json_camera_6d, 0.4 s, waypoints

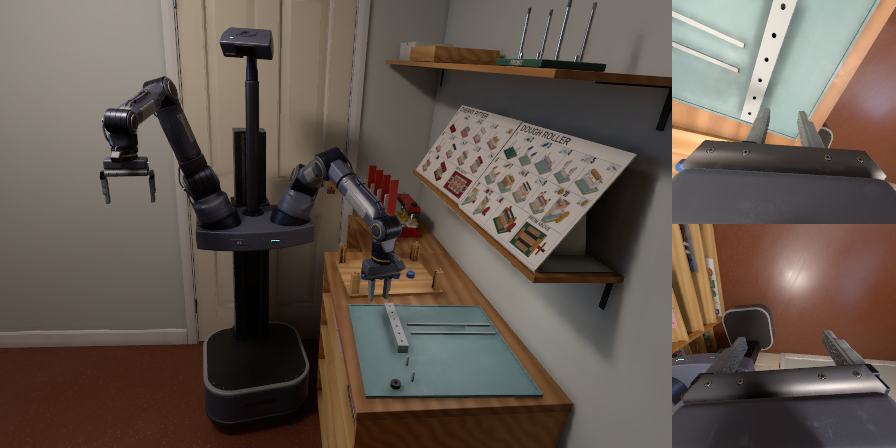R -606 -75 1228, -6 93 37, -96 5 -29, 110. L 130 220 1282, -6 93 37, -93 9 -37, 39. Base. Camera 772, 7 -93 -37
{"right": {"position": [-0.606, -0.075, 1.228], "rotation": [0.289, 0.373, -0.881, -0.955, 0.051, -0.292], "gripper": 0.110}, "left": {"position": [0.130, 0.220, 1.282], "rotation": [0.372, 0.365, -0.854, -0.926, 0.085, -0.367], "gripper": 0.039}, "base": [0.000, 0.000, 0.000]}

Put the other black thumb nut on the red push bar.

{"right": {"position": [-0.606, -0.076, 1.229], "rotation": [0.289, 0.373, -0.881, -0.955, 0.050, -0.292], "gripper": 0.110}, "left": {"position": [0.130, 0.220, 1.283], "rotation": [0.372, 0.365, -0.853, -0.926, 0.085, -0.367], "gripper": 0.039}, "base": [0.043, -0.007, 0.000]}
